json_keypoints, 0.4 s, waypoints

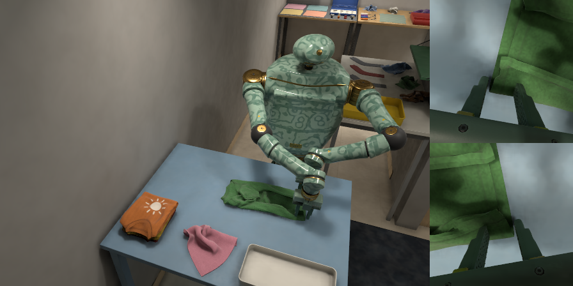R 524 59 25, 0 -7 -100, 1 100 -7, 38. L 393 64 26, -1 -6 -100, 0 -100 6, 39. Base. Camera 1469 -56 1072, -77 -21 -60, -26 97 -2
{"right": {"points": [524.0, 67.7, 144.8, 523.2, 30.2, 27.2, 524.0, 88.3, 23.1]}, "left": {"points": [393.4, 71.7, 145.8, 392.8, 34.7, 27.9, 392.6, 93.2, 24.1]}, "base": [0.0, 0.0, 0.000]}

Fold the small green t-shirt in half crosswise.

{"right": {"points": [524.1, 66.6, 133.6, 523.5, 29.1, 15.9, 524.2, 87.3, 11.8]}, "left": {"points": [393.6, 71.4, 133.6, 393.1, 34.4, 15.8, 392.8, 92.8, 12.0]}, "base": [0.0, 0.1, 0.000]}
